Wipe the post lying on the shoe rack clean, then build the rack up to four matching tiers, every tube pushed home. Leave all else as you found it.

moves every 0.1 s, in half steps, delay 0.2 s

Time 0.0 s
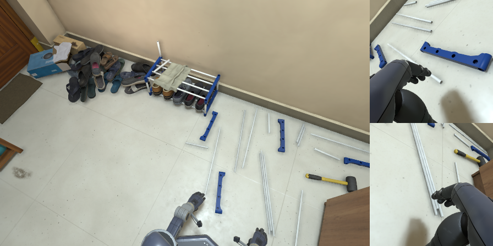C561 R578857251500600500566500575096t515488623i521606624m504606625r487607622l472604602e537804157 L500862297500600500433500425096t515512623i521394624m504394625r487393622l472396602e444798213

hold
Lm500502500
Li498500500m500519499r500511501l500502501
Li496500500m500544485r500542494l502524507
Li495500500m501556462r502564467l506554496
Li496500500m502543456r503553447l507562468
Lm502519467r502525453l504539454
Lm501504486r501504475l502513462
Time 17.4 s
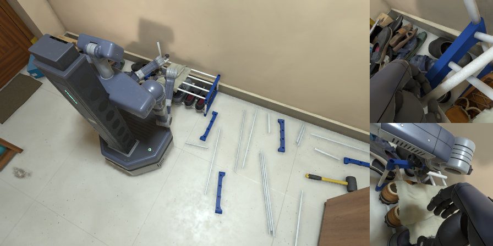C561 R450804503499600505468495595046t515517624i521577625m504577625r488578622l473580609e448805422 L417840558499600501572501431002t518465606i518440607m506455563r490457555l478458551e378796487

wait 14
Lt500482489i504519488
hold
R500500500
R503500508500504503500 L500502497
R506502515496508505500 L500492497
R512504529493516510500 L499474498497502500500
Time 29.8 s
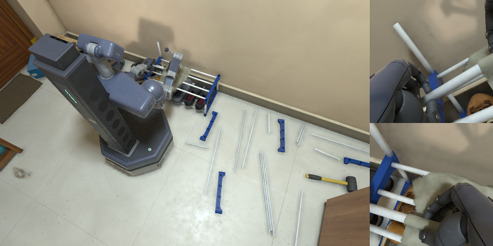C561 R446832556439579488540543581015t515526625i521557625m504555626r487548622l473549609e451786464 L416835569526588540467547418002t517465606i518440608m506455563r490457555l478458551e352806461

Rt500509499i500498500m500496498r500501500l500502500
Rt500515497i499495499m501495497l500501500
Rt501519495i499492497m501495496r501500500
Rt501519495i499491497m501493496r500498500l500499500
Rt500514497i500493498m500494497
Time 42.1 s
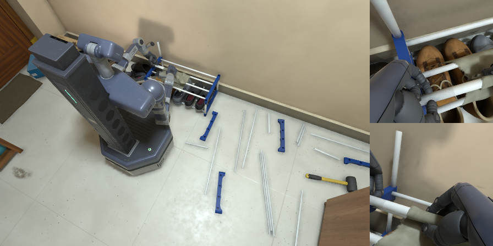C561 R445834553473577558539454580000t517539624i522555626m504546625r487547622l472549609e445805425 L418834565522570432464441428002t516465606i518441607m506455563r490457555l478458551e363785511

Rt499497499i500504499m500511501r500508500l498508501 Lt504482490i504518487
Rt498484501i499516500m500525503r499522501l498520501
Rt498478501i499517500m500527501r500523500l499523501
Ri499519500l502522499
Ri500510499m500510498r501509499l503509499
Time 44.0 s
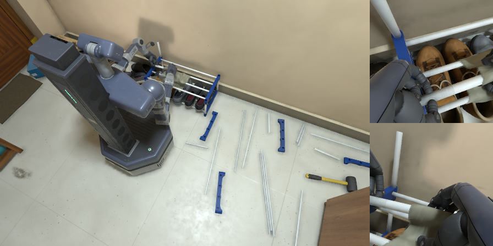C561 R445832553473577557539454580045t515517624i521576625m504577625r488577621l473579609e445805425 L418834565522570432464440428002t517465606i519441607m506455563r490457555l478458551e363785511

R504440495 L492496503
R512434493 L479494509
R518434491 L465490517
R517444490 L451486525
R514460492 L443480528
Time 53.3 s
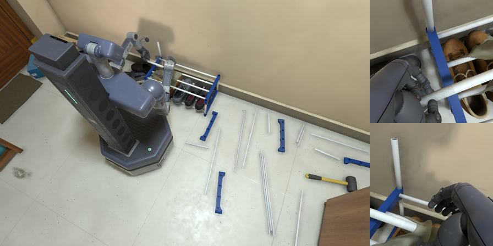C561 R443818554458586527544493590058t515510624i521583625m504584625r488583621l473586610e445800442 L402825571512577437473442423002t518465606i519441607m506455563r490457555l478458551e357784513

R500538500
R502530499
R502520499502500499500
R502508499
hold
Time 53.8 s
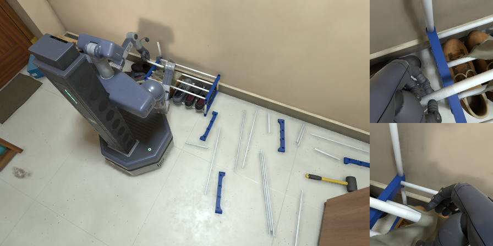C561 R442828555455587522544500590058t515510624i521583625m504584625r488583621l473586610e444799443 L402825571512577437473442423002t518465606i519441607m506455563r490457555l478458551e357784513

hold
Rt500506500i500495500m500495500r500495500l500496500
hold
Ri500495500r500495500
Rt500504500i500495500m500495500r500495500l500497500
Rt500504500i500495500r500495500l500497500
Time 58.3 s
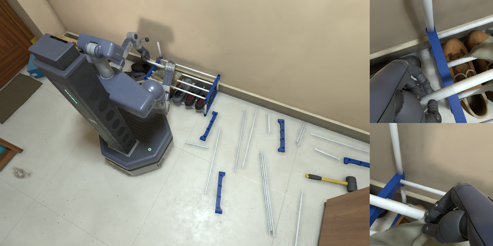C561 R442829555456587522544499590000t513538625i521550626m504551625r488547622l473549609e444800443 L402825571512577437473442423002t518465606i519441607m506455563r490457555l478458551e357784513

hold
Rt502512496i499493497
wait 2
Rt503513496
Ri500493498
Rt503514496m500497499
hold
Ri499492497
hold
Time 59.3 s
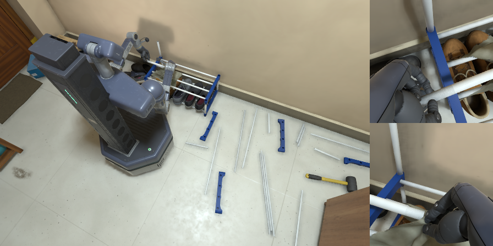C561 R442829555456587522544499590000t513538625i522550626m504551625r488547622l473549609e444800443 L402825571512577437473442423002t518465606i519441607m506455563r490457555l478458551e357784513

Rt502514496
hold
Rm500497498
Rt502514495i498491496
Rt503515495
hold
Ri499490496
hold
Rt503515495m500496498
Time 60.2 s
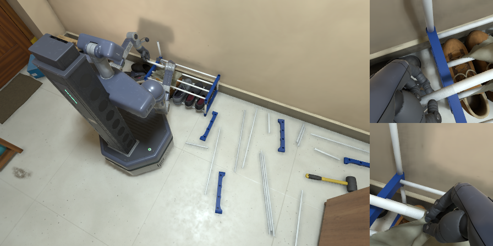C561 R442829555456587522544499590000t513540625i521551626m504551625r488547622l473549609e444800443 L402825571512577437473442423002t518465606i519441607m506455563r490457555l478458551e357784513

Ri498489496
hold
Rt503516494
Rm501496498
hold
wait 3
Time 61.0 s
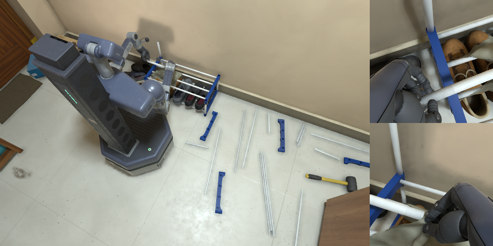C561 R442829555456587522544499590000t513539625i521550626m504551625r488547622l473549609e444800443 L402825571512577437473442423002t518465606i519441607m506455563r490457555l478458551e357784513

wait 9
L497498502500500503500
L492498506500502503500
L487498510501504504500
L481500514502506506500
L482500516504506505500
R500496500 L482504513504504505500
R499492498 L487506510503504508500
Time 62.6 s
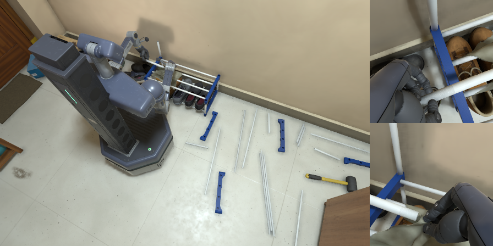C561 R442829555456587522544499590000t513539625i521550626m504551625r488547622l473549609e444800443 L399825573507577437473441424002t518465606i519441607m506455563r490457555l478458551e357782515

R497490500 L494508505503502508500
R497492500 L498512501503500508500
R498490501 L499514498503500508500
R497488502 L503510498505500506500
R494488502 L509508496504500505500
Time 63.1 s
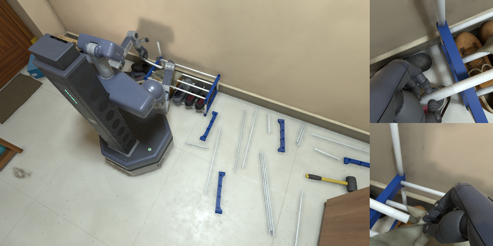C561 R441828555456587522544499590000t513539625i521550626m504551625r488547622l473549609e444800443 L396828575501579439474441423002t518465606i519441607m506455563r490457555l478458551e357781517

R491488502 L514506492
R491488502 L519504488501500502500
R491490504 L522504489501500502500
R489494506 L523504487
R488498504 L525504486
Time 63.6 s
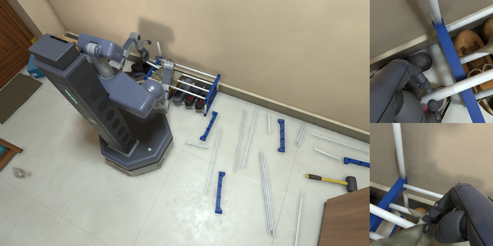C561 R440825555456587522544499590000t513539625i521550626m504551625r488547622l473549609e444799444 L399831574498581441477442422002t518465606i519441607m506455563r490457555l478458551e358782515

R488498504 L528502487499500498500
R486498505 L528502487
R488498507 L525502486499500496500
R488500507 L525504486
R488500504 L524502489
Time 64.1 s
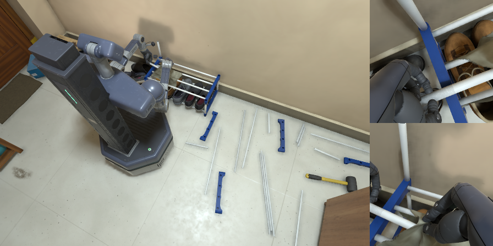C561 R437824557456587522544499590000t513539625i521550626m504551625r488547622l473549609e443798445 L406832571498580440476442422002t518465606i519441607m506455563r490457555l478458551e361782514

R491500502 L518502491499500498500
R494498502 L511500494
L506498495
hold
hold
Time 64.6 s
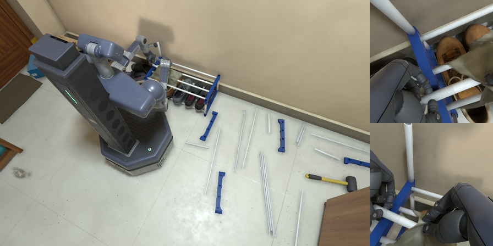C561 R434825558456587522544499590000t513539625i521550626m504551625r488547622l473549609e442798446 L411833568499580440475442423002t518465606i519441607m506455563r490457555l478458551e363783513

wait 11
Rt503515495i499492497m500498499r500502500l499502501
Rt502502498i500503500m500507500r499512501l496510502
Rt502487500i500516502m500519501r499521501l498519502
Rt502481499i500523500m500523501r499523500l500525500
Rt502480500i500523500m500517500r501515499l502518499
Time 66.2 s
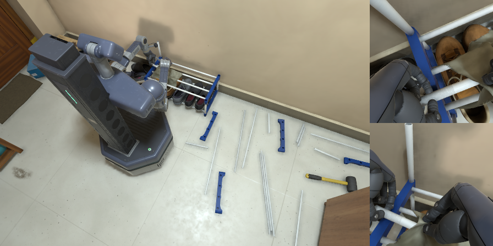C561 R434825558456587522544499590000t513538625i521551626m504554625r487553622l471554610e442798447 L412833568499580440475442423002t518465606i519441607m506455563r490457555l478458551e363783513

Rt500489499i500515498r501510499
Rt500496500i500506498l501503499
hold
hold
Rl500501500
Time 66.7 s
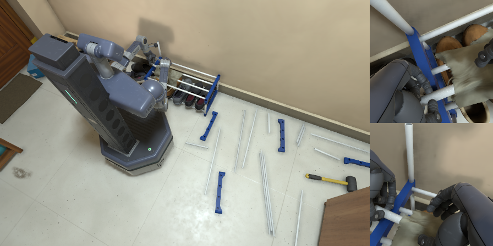C561 R434825559456587522544499590040t515519624i521574626m504574625r488575621l472576609e442798447 L412833568499580440475442423002t518465606i519441607m506455563r490457555l478458551e363783513

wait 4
R503498498t500498500i500502500m500502500r500502500l500502500 L498498501500500497500
R508496494 L498494501497500492500
R516490491 L496492501493500488500
R524486489 L496490501495500486500
R528486487 L496492501496498491500
R526486488 L497496500498500494500
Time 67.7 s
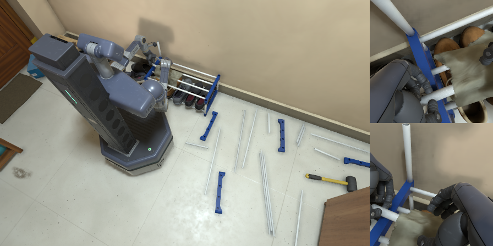C561 R436824557456587523544499590044t515517624i521576625m504576625r488577621l472579609e443798446 L411832568504578438472441424002t518465606i519441607m506455563r490457555l478458551e363783513

R518492491 L500498500
R509500496 L500498500500500500500
R503510498
R502520499
R500528500
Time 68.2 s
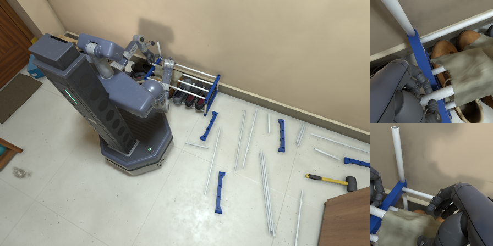C561 R441822555456587523544499590044t515517624i521576625m504576625r488577621l472579609e444799445 L411831568508577436469441425002t518465606i519441607m506455563r490457555l478458551e362783513

R500532500
R500532500
R502524499
R502514499
hold
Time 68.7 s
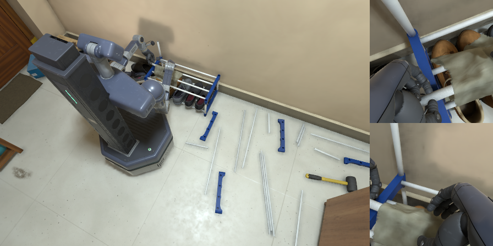C561 R441829555456587522544499590044t515517624i521576625m504576625r488577621l472579609e444799443 L411831568508577436469441425002t518465606i519441607m506455563r490457555l478458551e362783513

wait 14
Rt500502500m500499500r500499500
Rt500506500i500496500m500495500r500495500l500496500
hold
Rt500505500i500496500m500495500r500495500l500496500
Rt500504500i500496500m500495500r500495500l500496500
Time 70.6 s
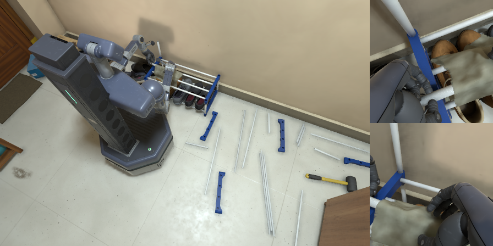C561 R441831555456587522544499590038t515520624i521574625m504574625r488574621l472577609e444800443 L411831568508577436469441425002t518465606i519441607m506455563r490457555l478458551e362783513

Rt500504500i500496500m500495500l500496500
Rt500504500i500496500m500495500r500495500l500495500
Rt500504500i500496500m500495500r500495500l500495500
Rt500505500i500496500m500495500l500495500
Rt500505500i500496500m500495500r500495500l500495500
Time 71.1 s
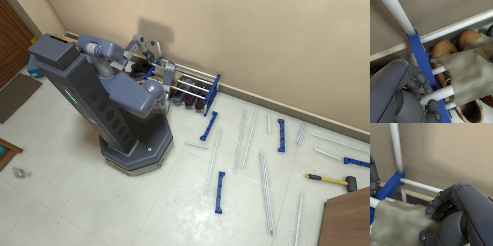C561 R441831555456587522544499590026t515527625i521568625m504566625r488567621l473571609e444800443 L411831568508577436469441425002t518465606i519441607m506455563r490457555l478458551e362783513

Rt500505500i500496500m500494500r500495500l500495500
Rt500505500i500496501m500494500r500495500l500494500
Rt500506499i500496500m500494499r500495500l500494500
Rt500507499i500495500m500493499r500495500l500494500
Rt500503499i500494500m500492499r500494500l500494500
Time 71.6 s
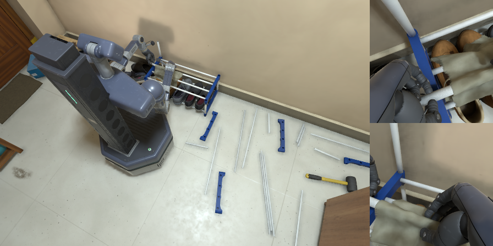C561 R441831555456587522544499590016t515530625i521562626m504560627r488561622l473562609e444800443 L411831568508577436469441425002t518465606i519441607m506455563r490457555l478458551e362783513

Ri500495500m501497498r500494499l500494500
Ri500494500r500493499l500494500
Ri500493499r500493499l500494500
Ri500492499r500493499l500495500
Ri500491498r501497499
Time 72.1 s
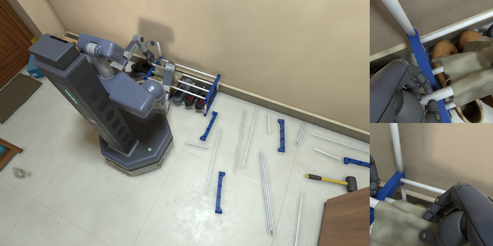C561 R441831555456587522544499590015t515527626i521557626m504558625r487556623l472553610e444800443 L411831568507577436469441425002t518465606i519441607m506455563r490457555l478458551e362783513

Rt500511498i500495498r501496498l500501499
Rt501517496i499493497m500498499r501495498l500501500
Rt501521495i499492497m500496499r501496498l500501500
Rt501514496i499496498m500497499
Rt501510497
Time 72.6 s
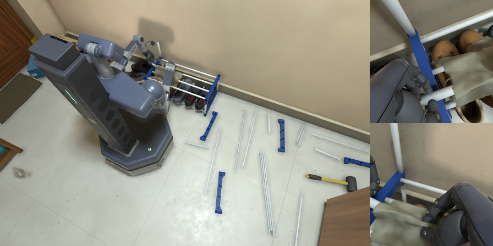C561 R441831555456587522544499590004t515534624i521550625m504556624r487552622l472551609e444800443 L411832568507577436469441425002t518465606i518441607m506455563r490457555l478458551e362783513

Rt501505498i499495498l500499500 Lt502482489i504518488
Rt501505499m500500501
Rt501503499i500495499r500501500
hold
hold
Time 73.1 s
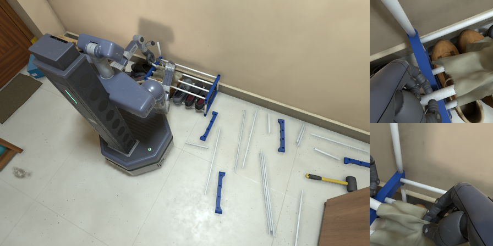C561 R441831555456587522544499590001t514537624i521552626m504554624r488550621l473550610e444800443 L411832568507577436470441425002t518465606i518441608m506455563r490457555l478458551e362783513

Rt501505499i500494498l500499500
hold
hold
Rt502506499m500499500
Ri499494498
Rt502507498
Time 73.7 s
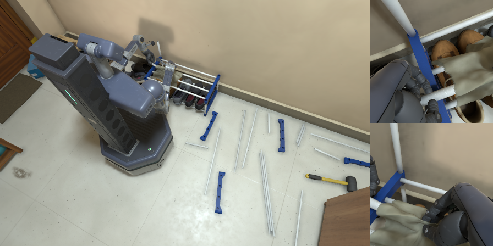C561 R441831555456587522544499590001t514537624i522552626m504554625r488551621l473549610e444800443 L411832568507577436470441425002t518465606i518441608m506455563r490457555l478458551e362783513

Ri499493498
Rt502507498m500499500
Rt502507498i499492497m500499499
Rt502506498m500498499
Rt502508498
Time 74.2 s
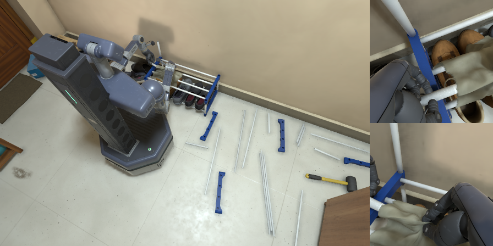C561 R441831555456587522544499590000t514538624i521551626m504554625r488551621l473549610e444800443 L411832568507577436470441425002t518465606i518441608m506455563r490457555l478458551e362783513

hold
Rt502506499
hold
Rt502506498
Rt502507498
Rt502508497i499492497
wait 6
Lt501482489i504518487
hold
Rt502506499i499493498
hold
Rt502505499i499494498
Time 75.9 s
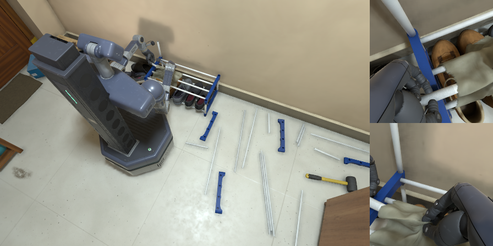C561 R441831555456587522544499590000t514538624i521551626m504553625r488551621l473549610e444800443 L411832568507577436470441425002t518465606i518441608m506455563r490457555l478458551e362783513

hold
Rt502506498
hold
hold
hold
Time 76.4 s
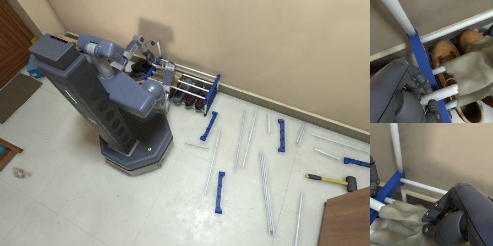C561 R441831555456587522544499590000t514537624i521550626m504553625r488551621l473549610e444800443 L411832568507577436470441425002t518465606i518441608m506455563r490457555l478458551e362783513

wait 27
Lt500482489
hold
hold
hold
hold
hold
hold
hold
hold
hold
hold
hold
hold
hold
hold
hold
hold
hold
hold
hold
hold
Rm500499500
Rt502503499i500499499m500502500r499504501l499504500
Rt501494500i500510501m500511501r499512501l498510501
Rt501487500i500518501m500512500r500516500l499522500
Rt501486500i500522500m500513500r501512499l500520500
